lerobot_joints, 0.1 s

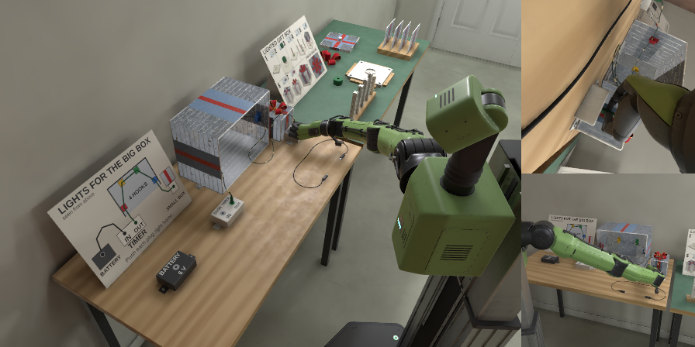R joints -5 60 25 48 -20, 359 -784 49, 58 -78 -25, 80 60 -4, 0, tips 16 35 106, 19 55 109, 7 45 63, -10 44 55. Torso joints 683. Base. Camera 426 652 1133, 4 -73 -68, -100 -4 -1
{"j1.pos": -4.7, "j2.pos": 60.4, "j3.pos": 24.9, "j4.pos": 47.9, "j5.pos": -19.8, "grip.pos": 0, "thumb_x.pos": 16.2, "thumb_y.pos": 35.3, "thumb_z.pos": 106.4, "index_x.pos": 18.6, "index_y.pos": 55.1, "index_z.pos": 108.6, "middle_x.pos": 6.7, "middle_y.pos": 45.3, "middle_z.pos": 62.9, "ring_x.pos": -10.2, "ring_y.pos": 43.7, "ring_z.pos": 55.3, "t1.pos": 683.2, "forward.pos": 0.0, "left.pos": 0.0, "turn_left.pos": 0.0}

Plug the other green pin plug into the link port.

{"j1.pos": -5.3, "j2.pos": 60.9, "j3.pos": 25.2, "j4.pos": 48.7, "j5.pos": -19.5, "grip.pos": 0, "thumb_x.pos": 16.9, "thumb_y.pos": 37.3, "thumb_z.pos": 105.4, "index_x.pos": 19.1, "index_y.pos": 52.5, "index_z.pos": 107.1, "middle_x.pos": 6.7, "middle_y.pos": 45.3, "middle_z.pos": 63.1, "ring_x.pos": -10.1, "ring_y.pos": 43.7, "ring_z.pos": 55.2, "t1.pos": 683.0, "forward.pos": -0.1, "left.pos": 0.0, "turn_left.pos": 0.0}
